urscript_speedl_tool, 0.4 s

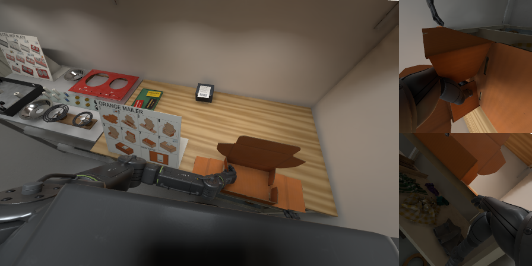R 403 762 -38, 0 89 46, -1 -46 89, 81, tips 13 -31 89, 18 110 90, 3 110 91, -10 111 87, -26 104 71. L 142 679 200, 10 62 78, -95 -17 26, 0, tips 15 -34 103, 17 -44 106, 3 -40 103, -11 -35 101, -23 -40 92. Base. Head 8 58. Camera 1566, 0 85 53, 100 0 0

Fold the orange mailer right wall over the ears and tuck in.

speedl(in_tool([-0.005, 0.055, -0.027, -0.02, 0.00, -0.02]), a=5) # right
rq_move(0) # right
set_thumb([0.000, 0.000, 0.000]) # right
set_index([0.000, 0.000, 0.000]) # right
set_middle([0.000, 0.000, 0.000]) # right
set_ring([0.000, 0.000, 0.000]) # right
set_little([0.000, 0.000, 0.000]) # right
speedl(in_tool([0.000, 0.000, 0.001, 0.00, 0.00, 0.00]), a=5) # left
rq_move(253) # left
set_thumb([0.000, 0.000, 0.000]) # left
set_index([0.000, 0.000, 0.000]) # left
set_middle([0.000, 0.000, 0.000]) # left
set_ring([0.000, 0.000, 0.000]) # left
set_little([0.000, 0.000, 0.000]) # left
set_base([0.000, 0.000, 0.000])
set_head([0.00, 0.00])
